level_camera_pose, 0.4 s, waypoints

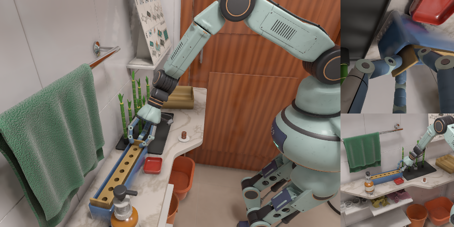R -120 521 660, -40 82 -41, -14 -50 -86, 17, tips 0 0 143, 19 15 147, -18 18 147. Base. Camera 594, 0 51 86, 100 -1 0
R470630415460582459486450414017t500500500i500500500m500500500 B500500500

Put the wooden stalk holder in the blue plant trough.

R470630415460582459486450415027t500492499i507493498m495503500
